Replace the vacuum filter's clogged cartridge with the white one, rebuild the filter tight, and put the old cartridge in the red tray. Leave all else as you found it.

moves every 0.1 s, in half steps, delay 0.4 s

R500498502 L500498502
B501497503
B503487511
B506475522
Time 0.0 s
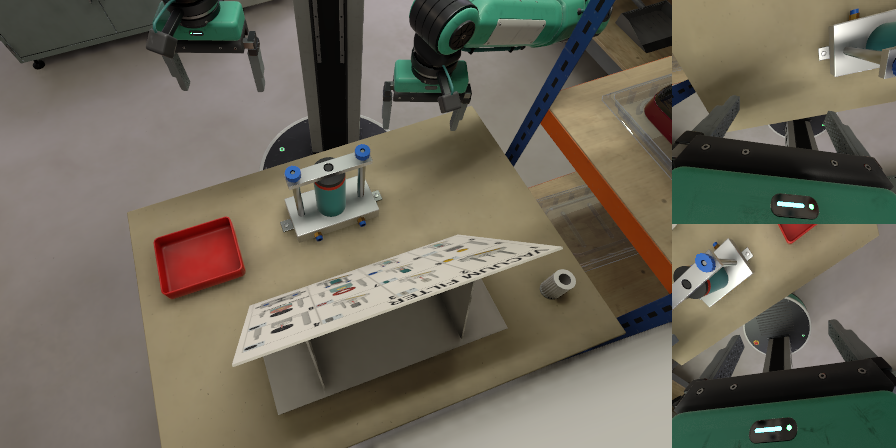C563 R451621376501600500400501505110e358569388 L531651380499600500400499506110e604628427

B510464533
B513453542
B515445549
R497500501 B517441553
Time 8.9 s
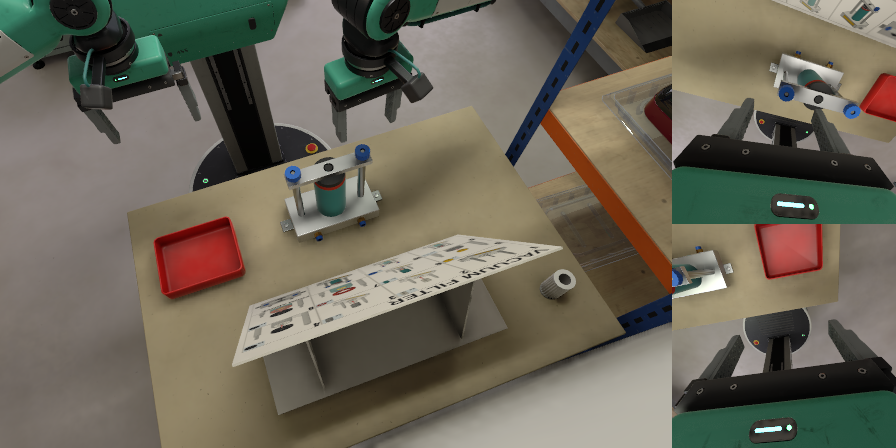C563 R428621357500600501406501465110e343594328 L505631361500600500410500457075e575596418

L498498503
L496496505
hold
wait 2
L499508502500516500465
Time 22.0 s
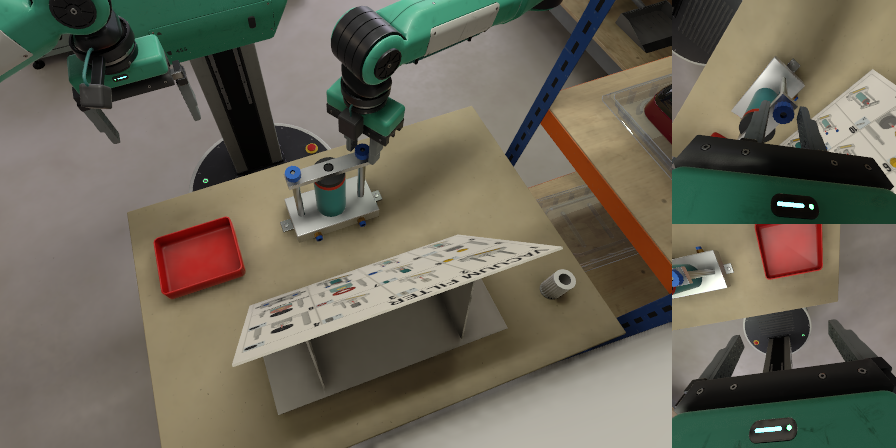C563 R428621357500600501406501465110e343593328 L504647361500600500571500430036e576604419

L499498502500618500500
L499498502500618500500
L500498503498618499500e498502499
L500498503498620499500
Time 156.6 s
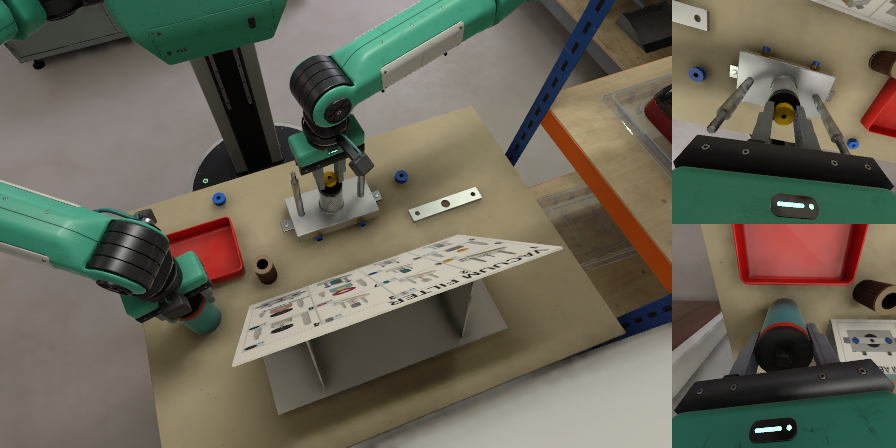C563 R434669301500600501586499551057e348588328 L490660355500600500405500469026e567590407

L500500503500568497500
L500500503498526499500
hold
hold
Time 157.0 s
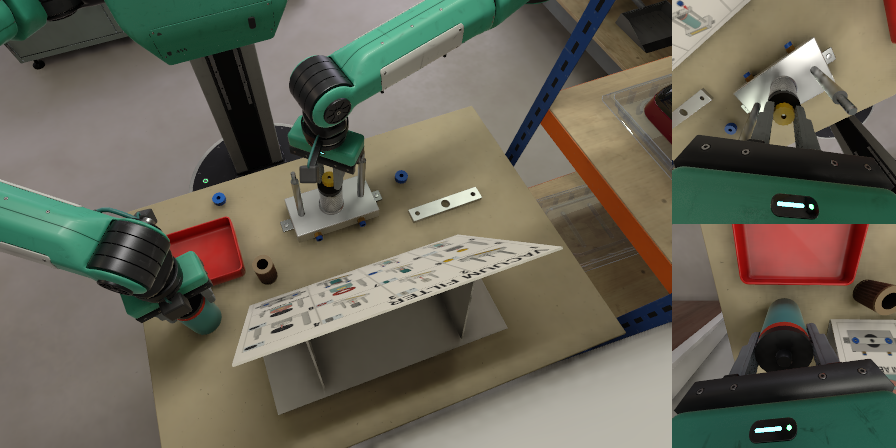C563 R434669301500600501586500551057e348588328 L490660355500600500413499549026e567591406

L502500501500500497510
hold
hold
L499498502500498500500
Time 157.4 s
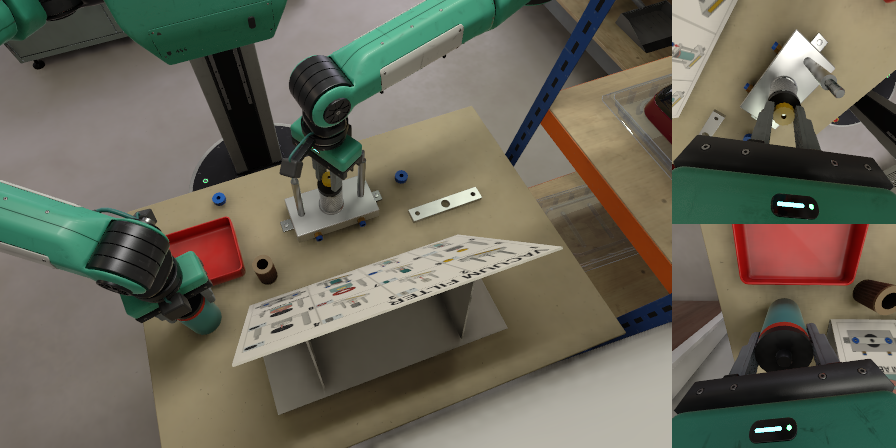C563 R434669301500600501586499551057e348588328 L490660355499600500425500566026e567591406

L499498502500490500500
L500498503499450502500
L500498503499406502500e499492502
L500498503500384500500
L499498502500382500500
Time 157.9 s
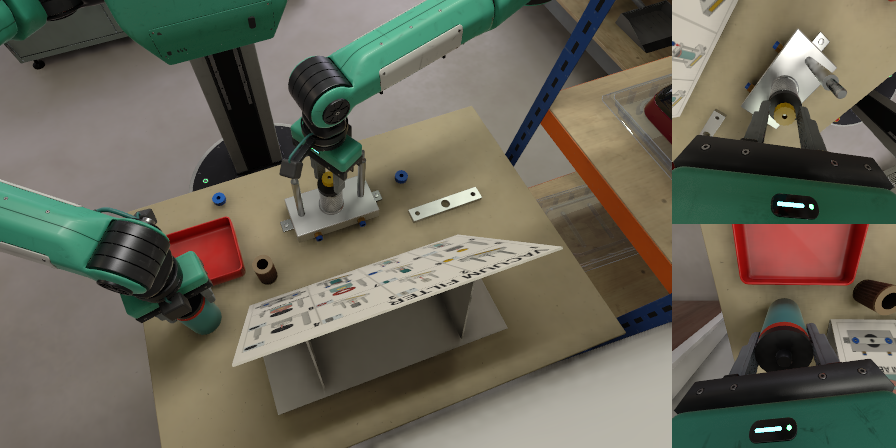C563 R434669301500600500586500551057e348588328 L490660355500600500425500566036e567591406

L500498503499380502500
L500498503499382502500e500494500
L500498503500380500500
L499498502500378500500
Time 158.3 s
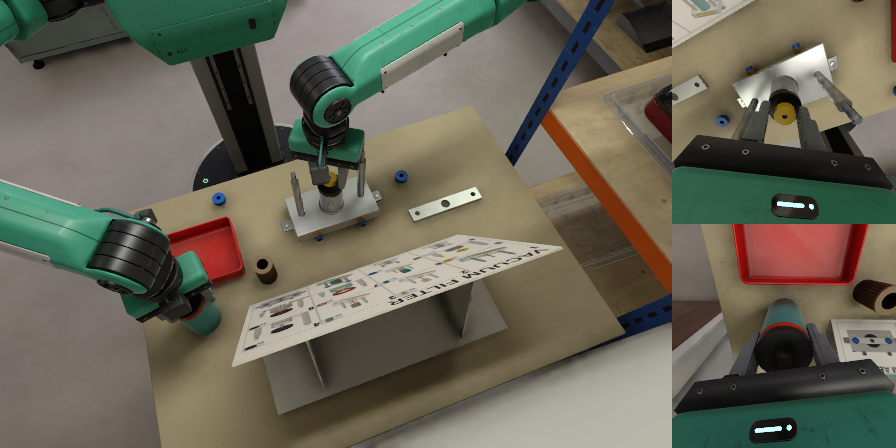C563 R434669301500600500586500551057e348588328 L490660356500600500401500514036e567590406

L499500502500380500500e497496498
L500498500498382499500
L499496502498380499500e497492498
L499496502499380502500
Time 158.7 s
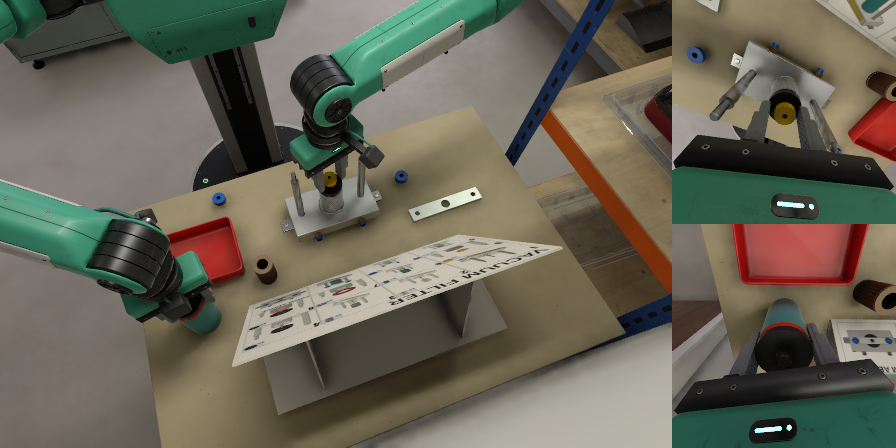C563 R434669301500600500586500551057e348587328 L490660356500600500426500433036e567588407

L499498502499378502500e497488500
L500498503499380502500
L499498502500382500500
L499498502500380500500
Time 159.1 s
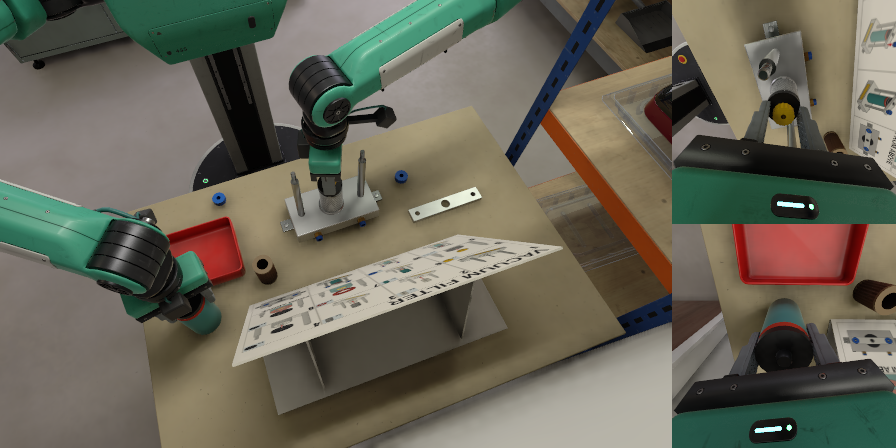C563 R434669301500600500586500551057e348588328 L490660356501600500506500400036e566587406

L499498502498378499500e497490498
L499498502497380500500
L499498502499382502500e496486499
L500498503500380500500
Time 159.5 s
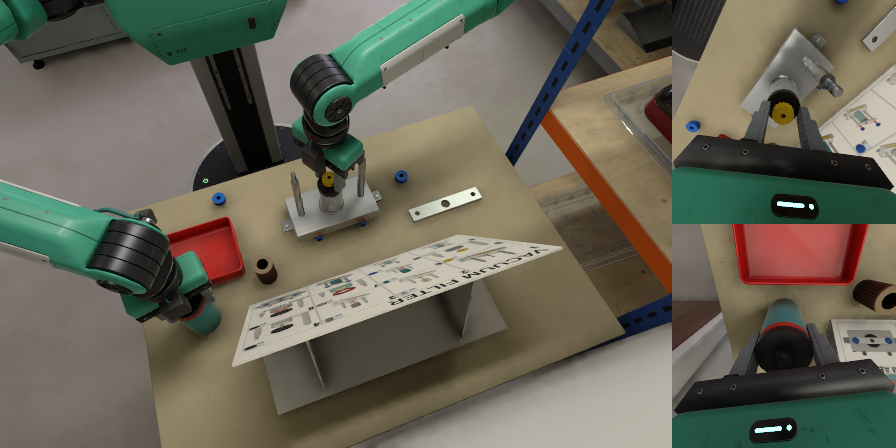C563 R434669301500600500586500551057e348588328 L490660356500600500581500442036e566585407

L499496502500380500500
L499498502500390500464
L499498502500430500500
L499498502500472500500
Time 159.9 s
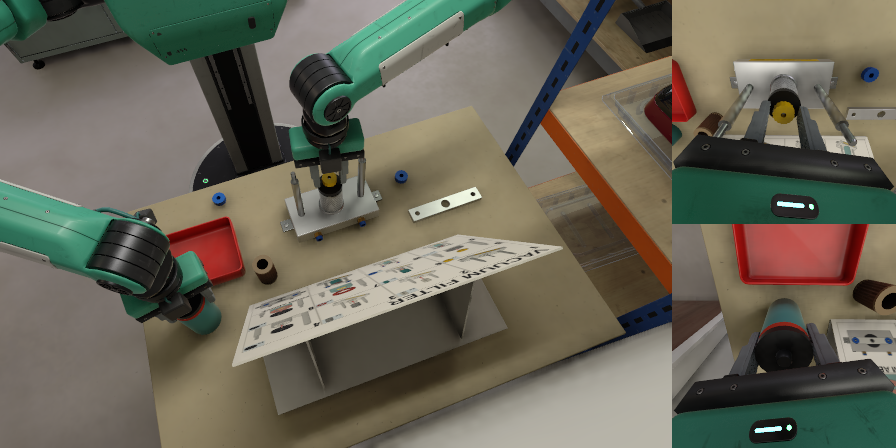C563 R434669301500600500586500551057e348588328 L490660356500600500596500527036e565583407

hold
L500498503500508500500
L500498503500550500500
L500500503500596500500e503508500
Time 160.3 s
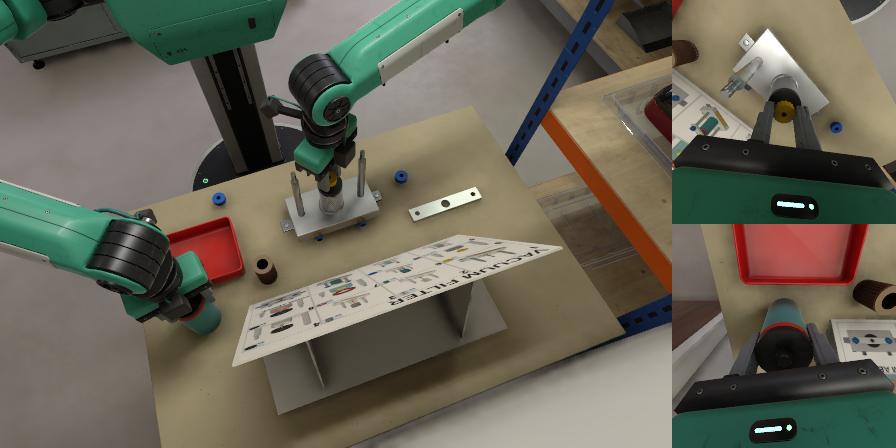C563 R434669301500600501586500551057e348588328 L490660356500600500553500585026e565581406

L500500503500616500500
L500500503500620500500
L500500503501620498500e501510498
L500500503501622498500
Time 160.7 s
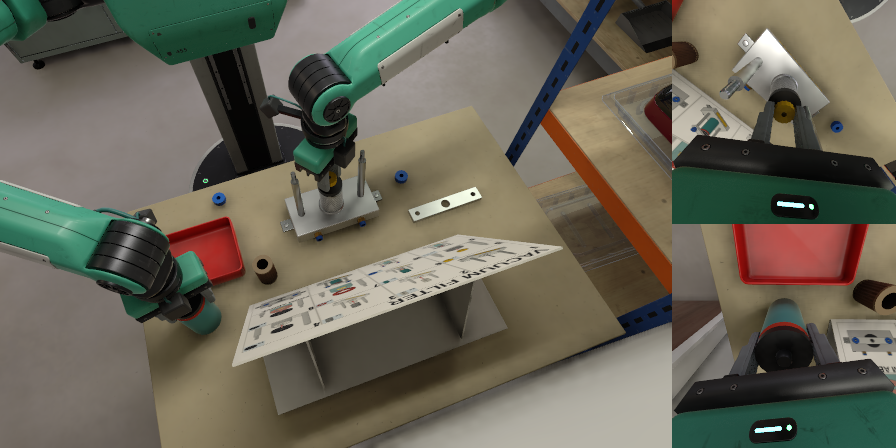C563 R434669301500600501586499551057e348588328 L490660356500600500563500578025e565582407

L500500503501620498500
L502500504501618498500e501508498
L503500502501620498500
L503500502500620497500
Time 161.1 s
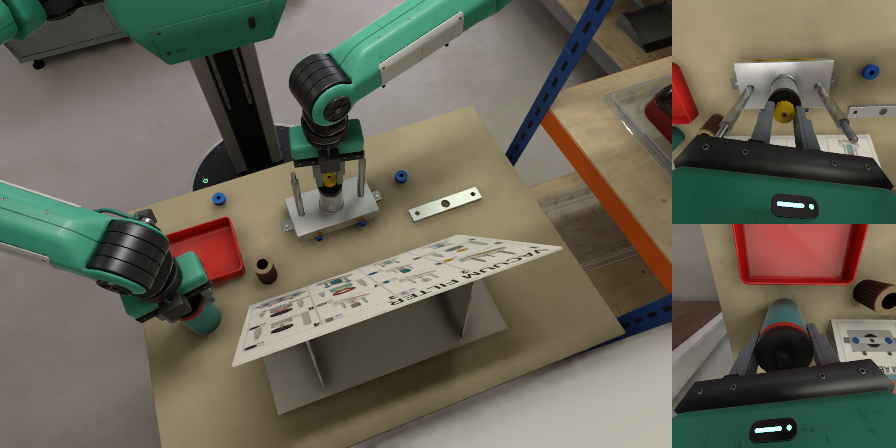C563 R434669301500600501586500551057e348588328 L490660356500600500600500502025e565583407

L503500502500618497500
L503500502500620497500e500506497
L503500502500622497500
L503500502500622497500
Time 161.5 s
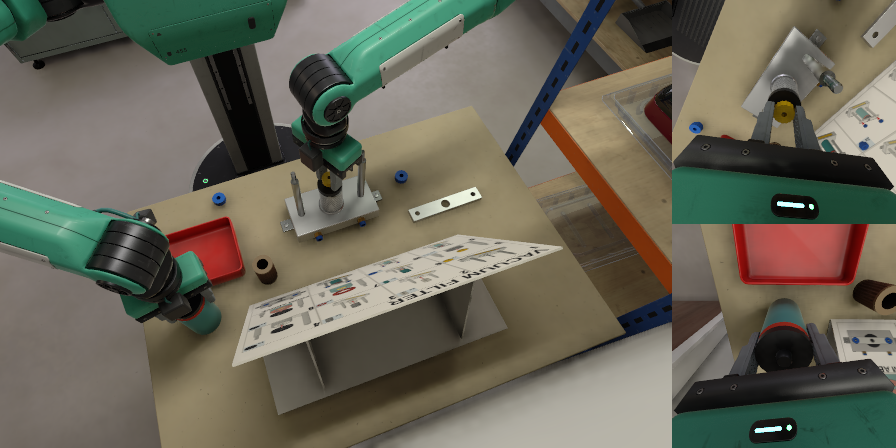C563 R434669301500600501586499551057e348588328 L490660356500600500564500423025e566585407

L503500502501620498500e501510498
L503500502501620498500
L502500501501620498500e500506497
L502500501501620498500
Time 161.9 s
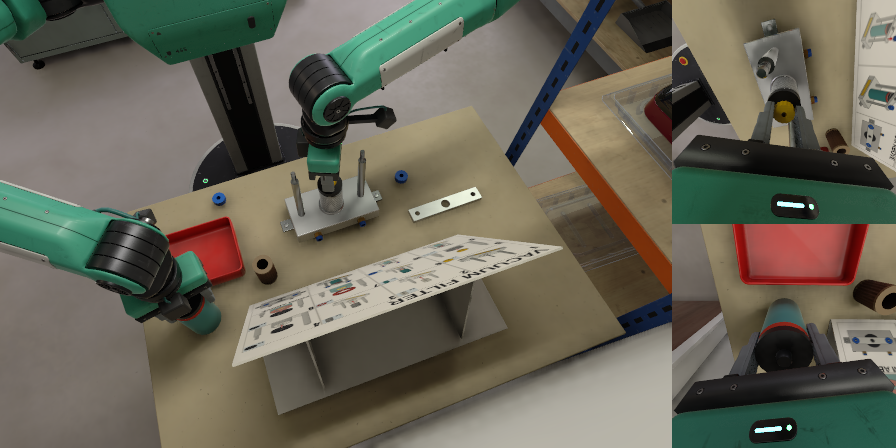C563 R434669301500600500586499551057e348588328 L490660356500600500480500402025e566587407

L502500501500620497500
L502500501500620497500e500506497
L502500501500620497500
L502500501500612497500
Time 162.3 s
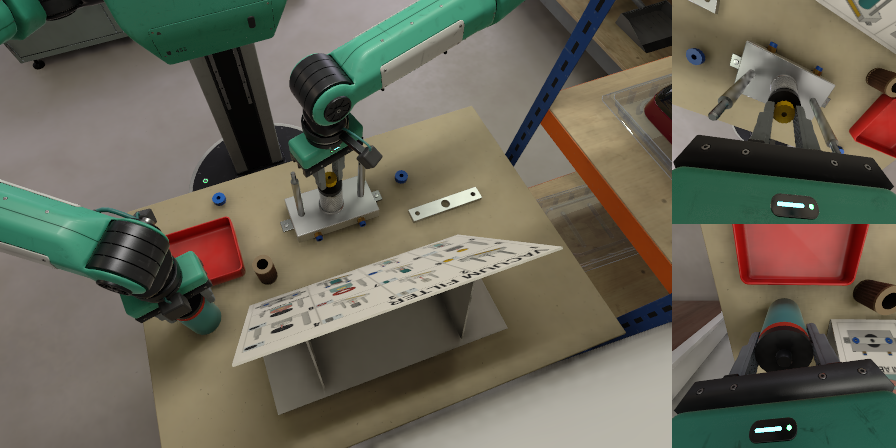C563 R434669301500600500586500551057e348588328 L490660356499600500412499453025e567589407

L502500501500570497500
hold
hold
hold
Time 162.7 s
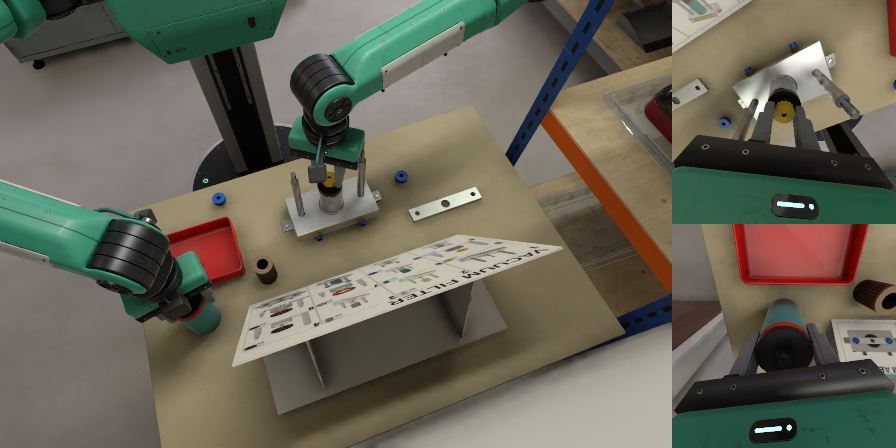C563 R434669301500600500586500551057e348587328 L490660356499600500408499540025e567591407

L502500501498500499511
hold
hold
hold
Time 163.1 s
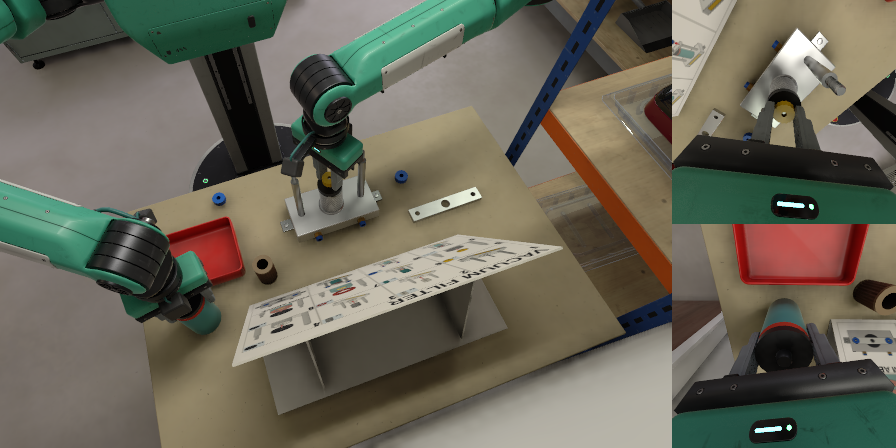C563 R434669301500600500586500551057e348587328 L490660356500600500425499566025e567592407

L499496502500474500500e495494496
L499498502500426500500
L499498502500392500500e497492498
L499498502500380500500
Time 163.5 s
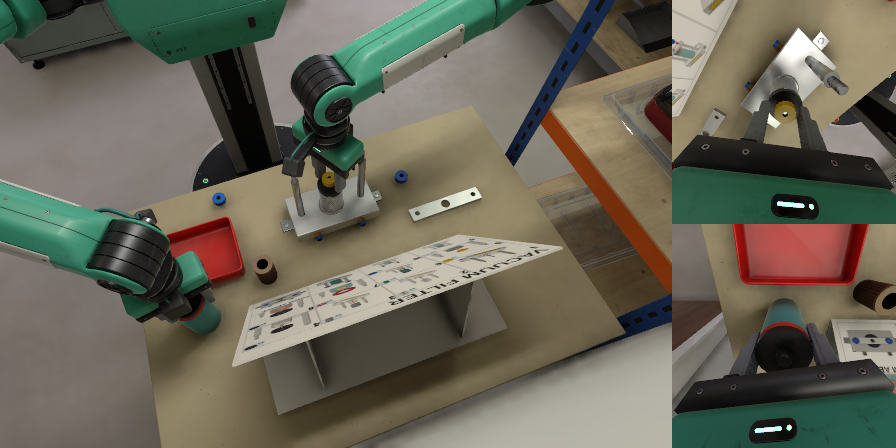C563 R434669301500600500586500551057e348587328 L490660356500600500425500566036e567592407

L499498502500382500500
L499498502499380502500e498496499
L499500502499378502500
L500498503500382500500
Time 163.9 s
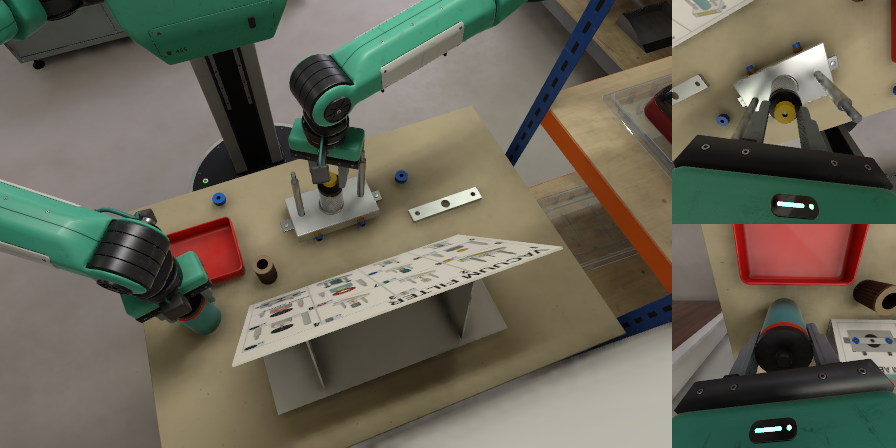C563 R434669301500600500586500551057e348588328 L490660356500600500401500514036e567590407

L502498501500382500500e497494498
L500498500497378500500
L499498502497382500500e496488499
L500500503500382500500
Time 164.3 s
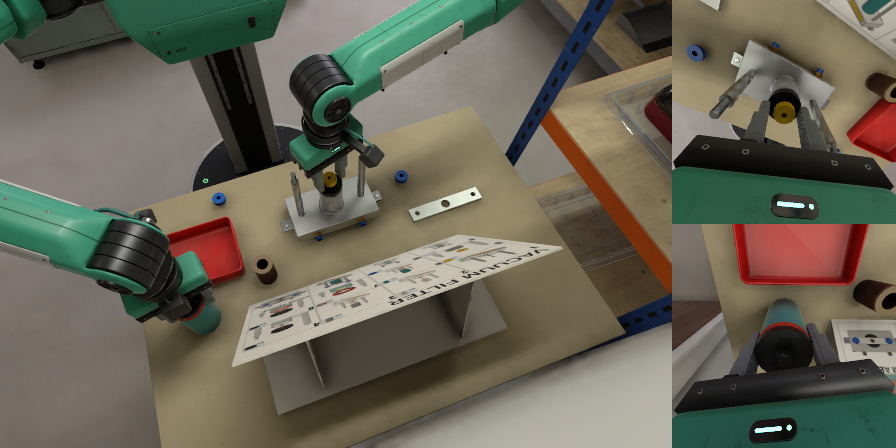C563 R434669301500600500586500551057e348587328 L490660356500600500426500432036e567589407

L499498502500380500500
L499498502499380502500
L499498502499380502500e498494499
L500498503500382500500
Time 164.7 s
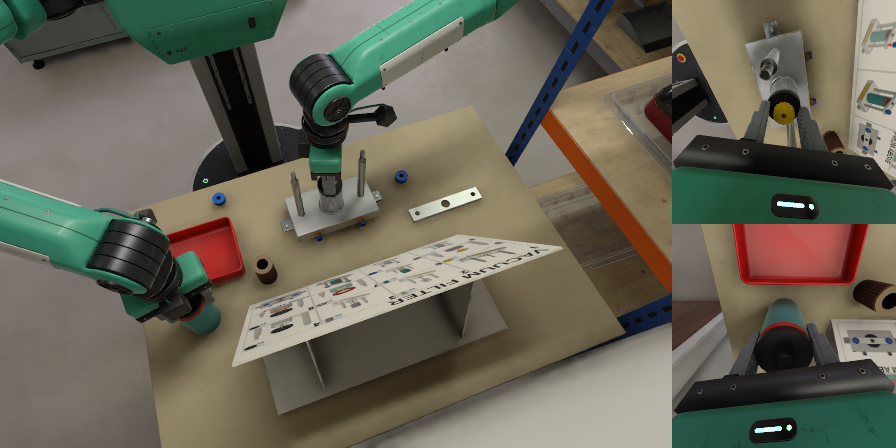C563 R434669301500600500586500551057e348588328 L490660356500600500507500400036e566587407

L499500502500380500500e495488496
L499500502499378502500
L499498502497380500500
L500498503500380500500e494488498
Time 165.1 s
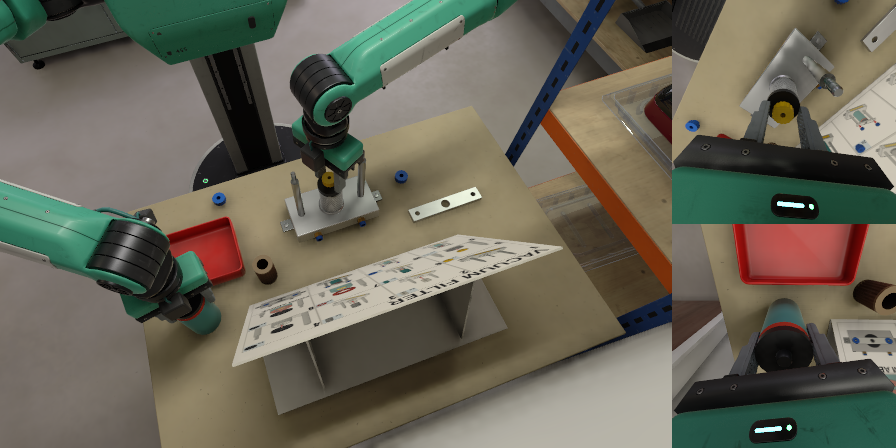C563 R434669301500600500586500551057e348588328 L490660356500600500581500442036e566586407

L499498502500380500500
L497498500500382500500
L499498502500406500464
L500498503500452500500
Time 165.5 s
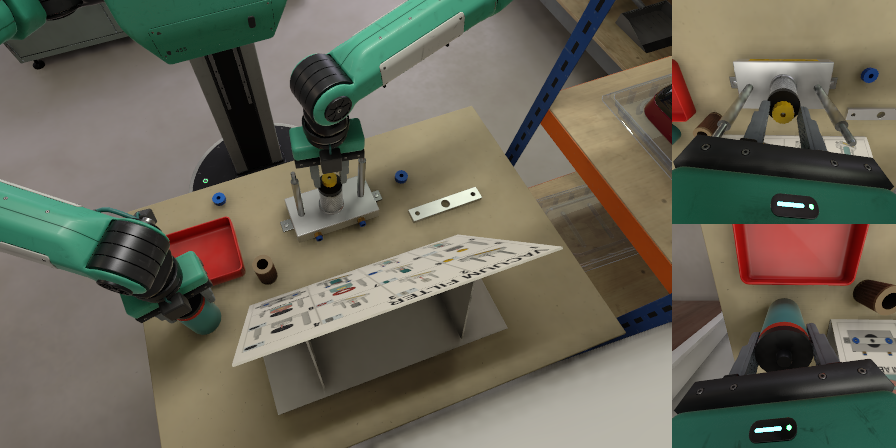C563 R434669301500600500586500551057e348587328 L490660356500600500596500528036e566584407

hold
hold
L500498503500528500500
L500498503500574500500e501506498
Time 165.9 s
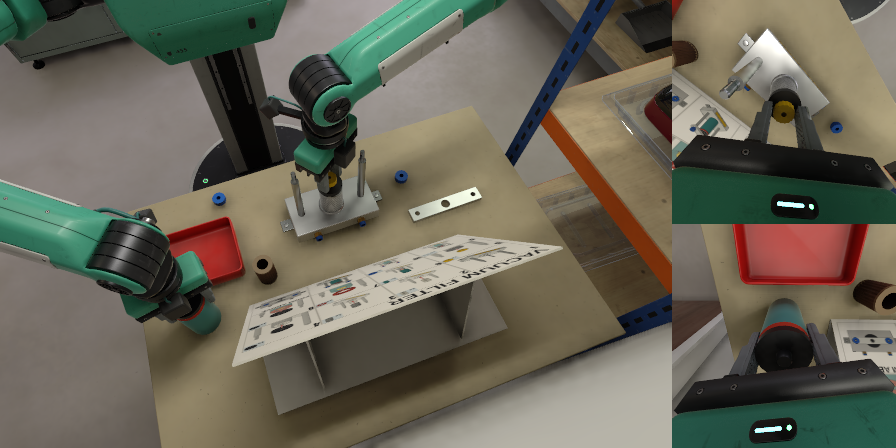C563 R434669301500600500586500551057e348588328 L490660356500600500552500585026e565581406

L500498503500608500500
L500498503500620500500
L500498503501622498500e501510498
L500498503501622498500
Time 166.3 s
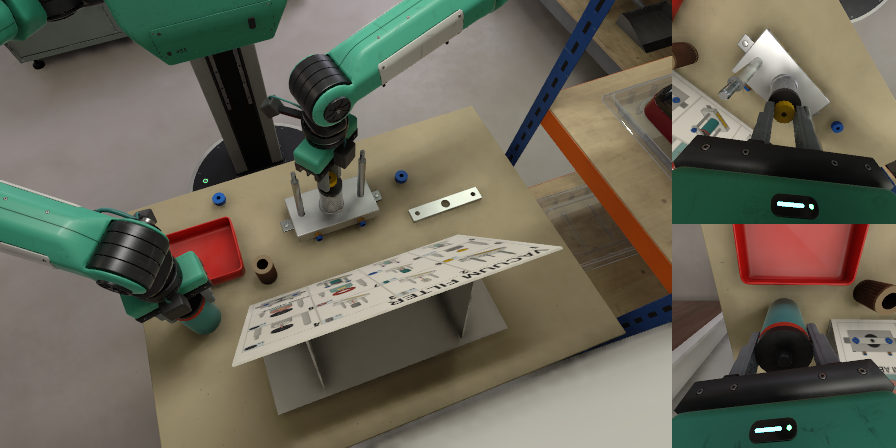C563 R434669301500600501586500551057e348588328 L490660356500600500563500578026e565581406

L500500503501620498500
L502500504501622498500e501508498
L502500504500620497500
L503500502500622497500
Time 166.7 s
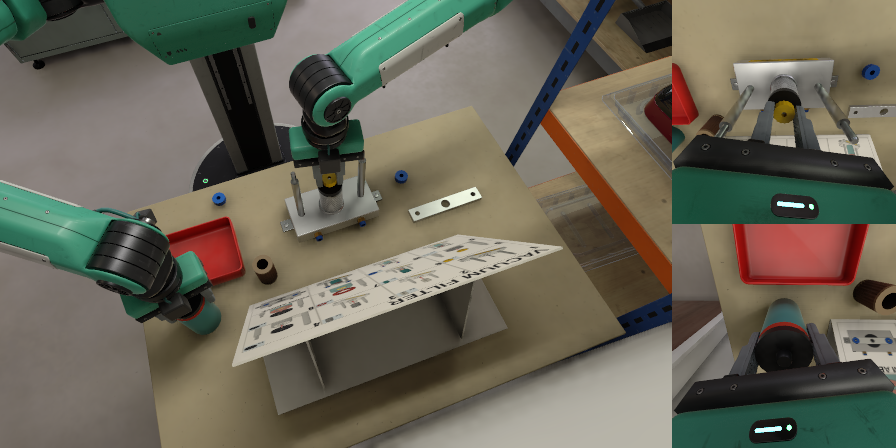C563 R434669301500600501586500551057e348588328 L490660356500600500600500502026e565583407

L503500502501622498500e500508497
L503498502501618498500
L503498502500620497500
L503498502500622497500
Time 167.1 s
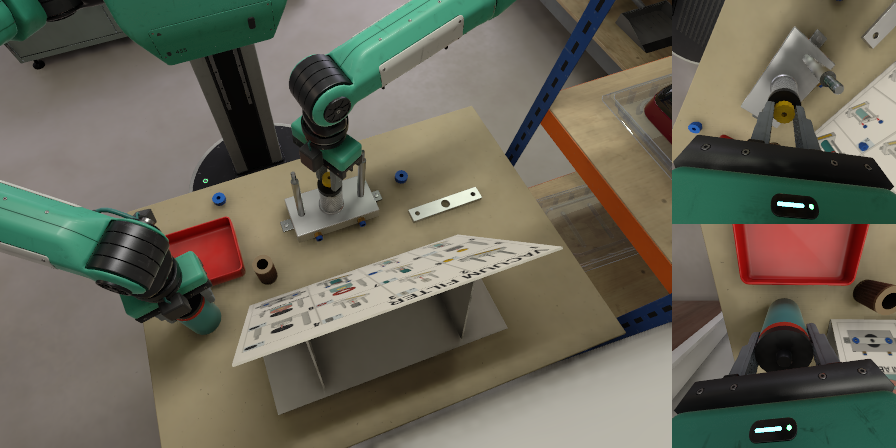C563 R434669301500600501586499551057e348588328 L490660356500600500564500423026e566585407

L503498502501620498500e500506497
L503500502501620498500
L502500501501620498500
L502498501501620498500e500506497
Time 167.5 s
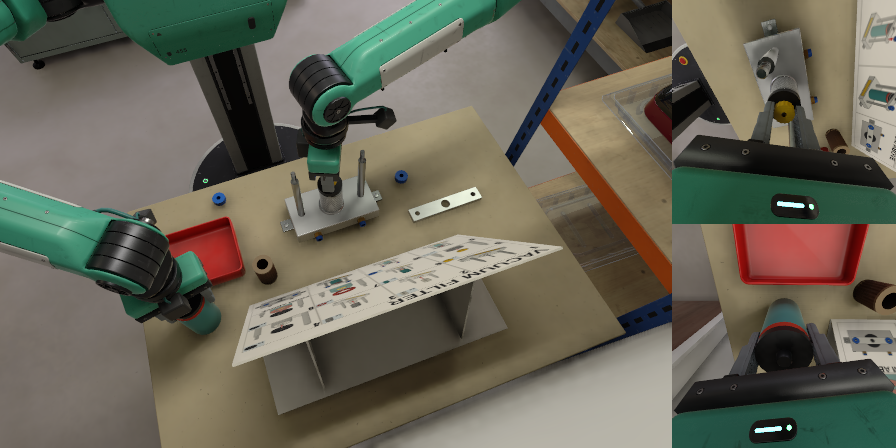C563 R434669301500600501586499551057e348588328 L490660356500600500481500402025e566587407

L502498501500620497500
L502500501500620497500
L502500501501622498500e500508497
L502500501501620498500
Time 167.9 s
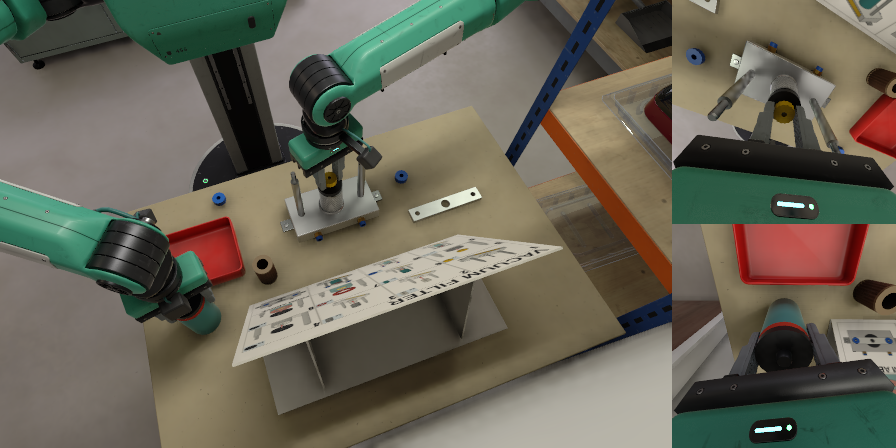C563 R434669301500600500586500551057e348588328 L490660356500600500412500453025e567589407

L502500501500594497500
L502500501500544497500
hold
hold
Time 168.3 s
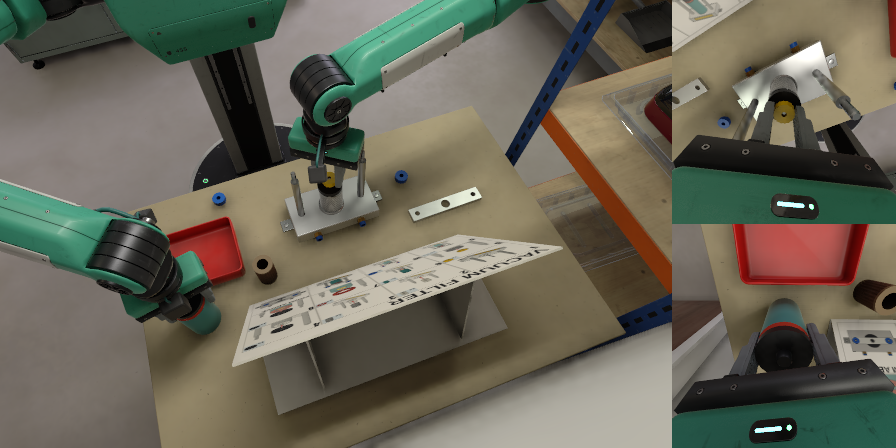C563 R434669301500600500586500551057e348588328 L490660356500600500408500540025e567591407

L502498501498500499511
hold
hold
hold
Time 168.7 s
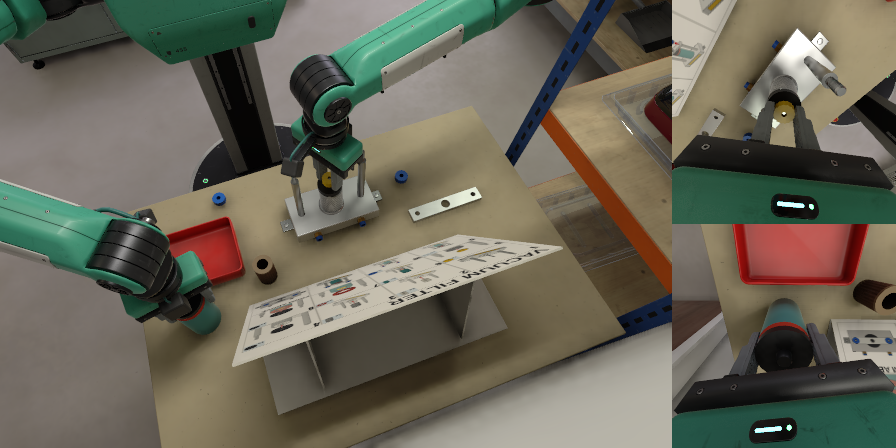C563 R434669301500600500586500551057e348588328 L490660356500600500425500566025e567592407

R499496502 L499498502500492500500
R500478503498498499500 L499500502500450500500e497492498
R499456504498496499500 L499500502500406500500
R498430513500490500500 L498496503500384500500
R493416525500478500500e487462510 L499498504500380500500e498494499
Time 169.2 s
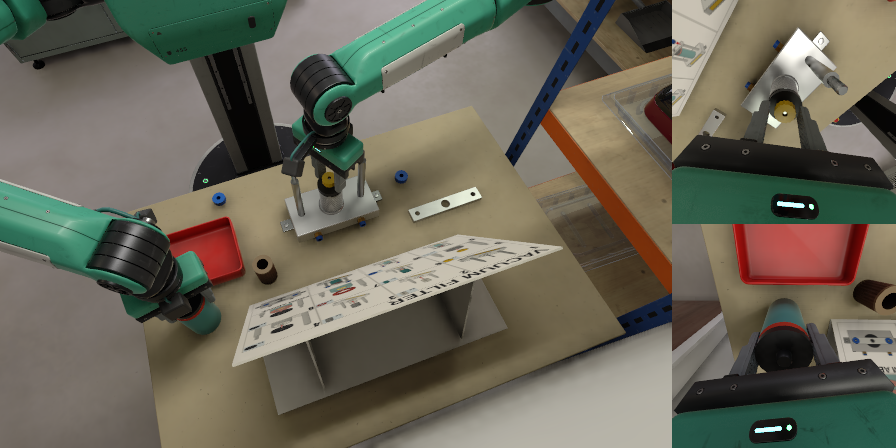C563 R434669301500600500586500551057e348587328 L490660356500600500425500566036e567592407

R487416543500460500500e476460515 L500498503499380502500
R480422560500444500500e468470516 L500498503499380502500
R478428569502432501500e465476516 L499498502500380500500
R477428573502428501500e470476517 L499500502500378500500
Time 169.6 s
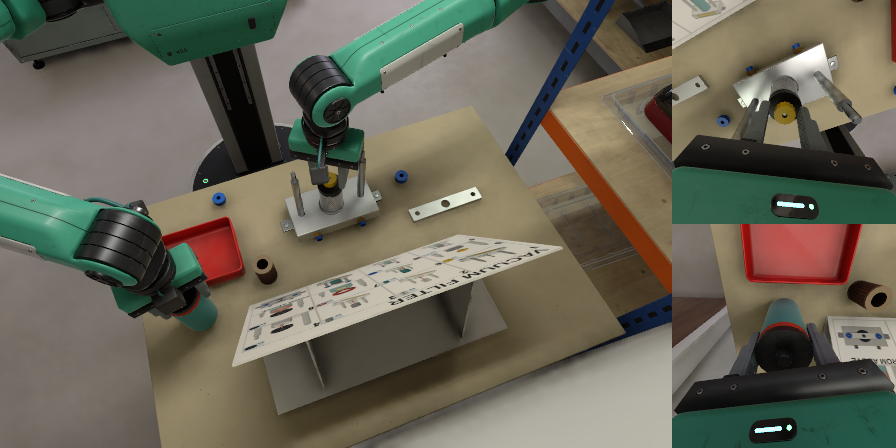C563 R434661302500600500584500554057e346584329 L490660356500600500401500515036e567590406

R477430573502428501500e470478517 L499500502497380500500
R478430576502426501500e470480517 L500498503497380500500
R478430576500426500500e475480516 L500498503499380502500
R478432571500428500500e478482516 L502498501500382500500
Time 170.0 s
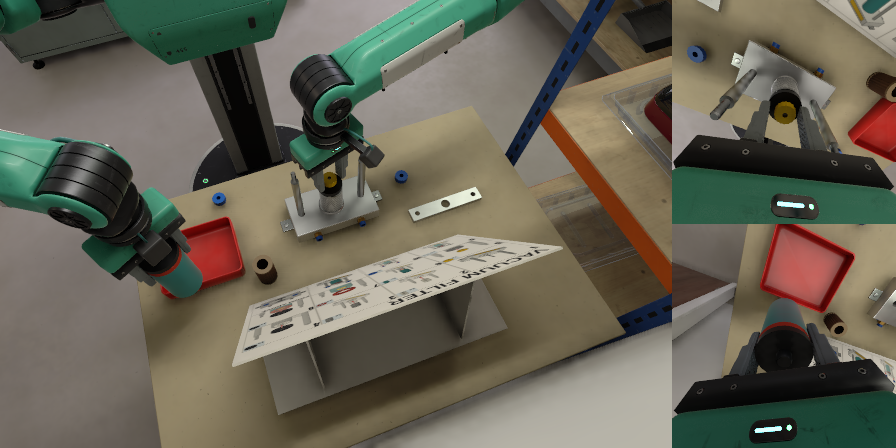C563 R431644313500600500558500582057e339577333 L490660356500600500427500432036e567588407

R480440563502438501500e483486512 L500498500500382500500
R483450552502448501500e487490510 L499498502499378502500
R488464539502464501500e492492507 L499498502499380502500
R494474528502478501500e495492504 L500500503500380500500
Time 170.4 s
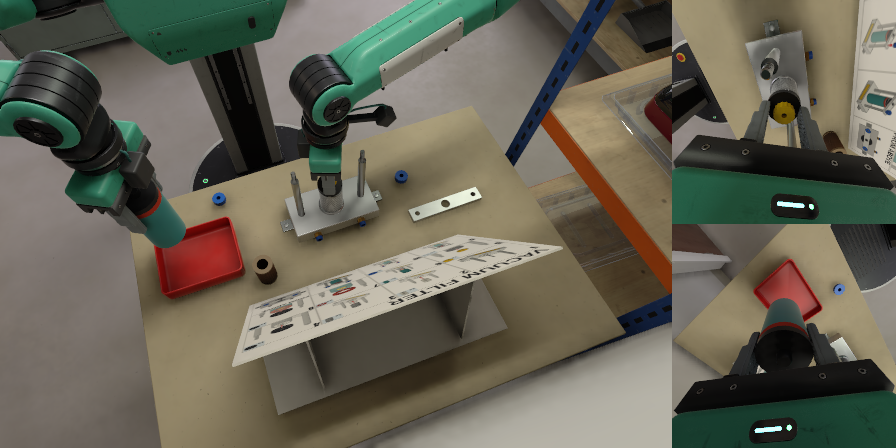C563 R426630329500600499507501600057e332572337 L490660356500600500507500400036e566587407

R496486515 L499498502500380500500
L499498502500380500500
R500498503 L500498503498380499500
L500498503498380499500e497492498
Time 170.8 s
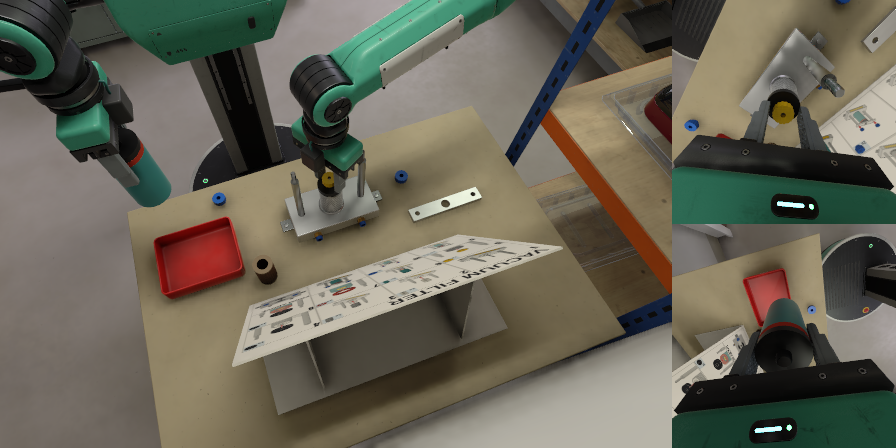C563 R422619340500600500469500595057e329569340 L490660356500600500582500443036e566585407

L500498503499380502500
L499500502499388502464e496488499
L499500502500428500500
hold
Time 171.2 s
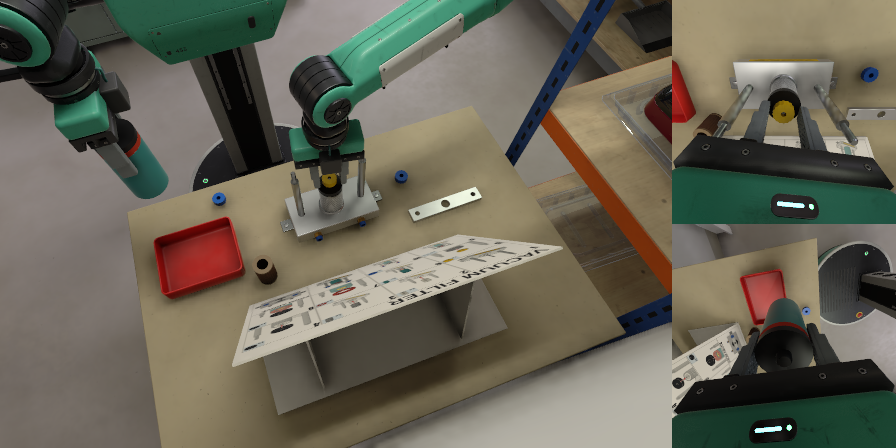C563 R422618341500600500465500594057e329568340 L490660356500600500596500527036e565583406

L500498503500496500500
L500498503500508500500
L500498503500550500500
L500498503501594498500
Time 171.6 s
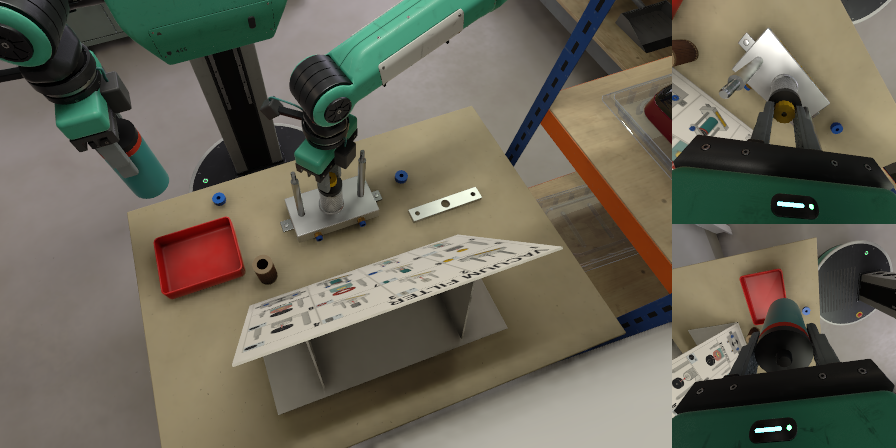C563 R422618341500600500465500594057e329568340 L490660356500600500552500585026e565581406

L500498503501616498500
L500498503501618498500e500506497
L500498503501618498500
L500498503501622498500
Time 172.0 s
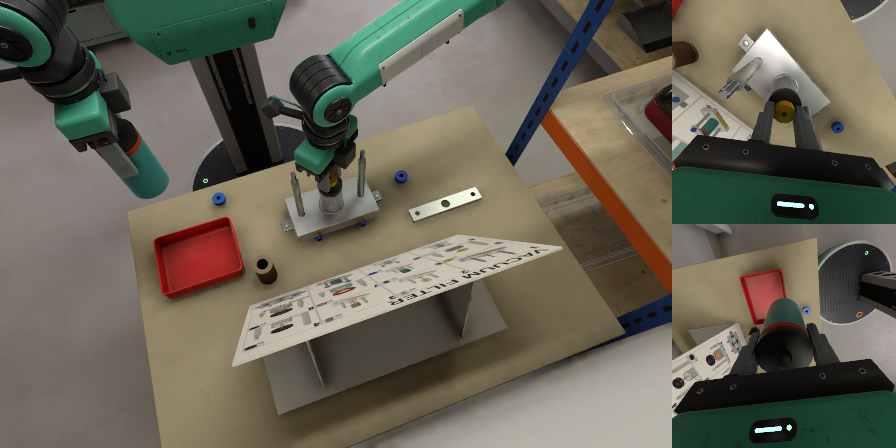C563 R422618341500600500465500594057e329568340 L490660356500600500563500578026e565582407

L502498504501620498500
L502498504500620497500e500506497
L502498504500620497500
L502498504500620497500
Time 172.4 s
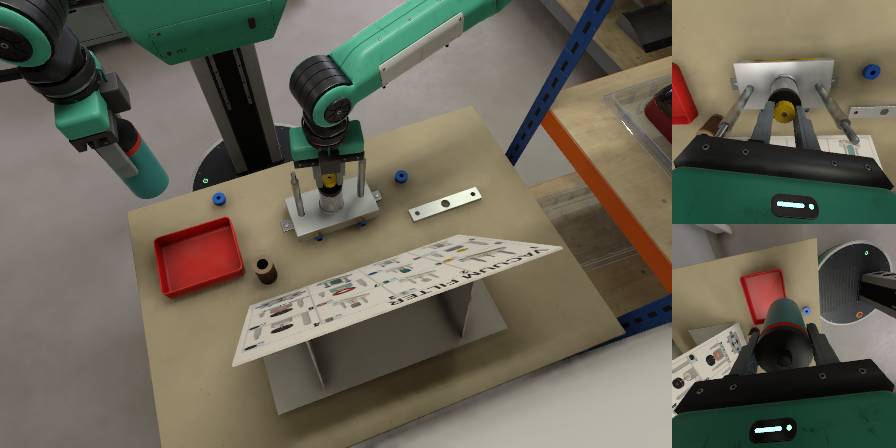C563 R422618341500600500465500594057e329568340 L490660355500600500600500502026e566584407

L503498502500620497500e500508497
L503498502500620497500
L503498502500620497500e498506496
L503498502500620497500
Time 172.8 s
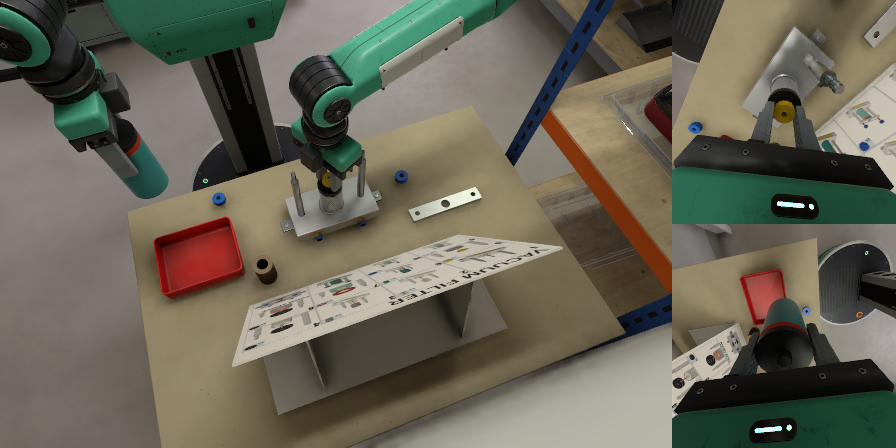C563 R422618341500600500465500594057e329568340 L490660356500600500564500423026e566586407

L504498501498620499500e500504500
L504498501500618500500
L504498501501620498500
L503498500500620497500e500506497
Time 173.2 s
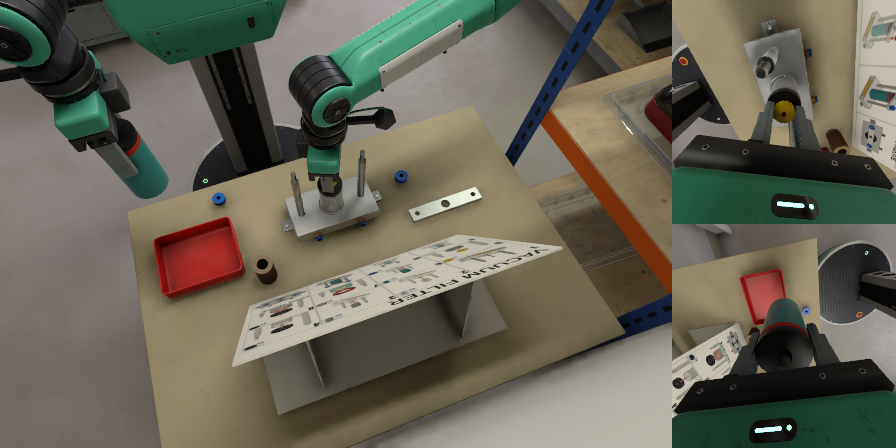C563 R422618341500600500465500594057e329568340 L490660356500600500481500402026e566588406

L502498501498620499500
L502498501500620500500
L503498502501622498500e498502499
L503498502501614498500
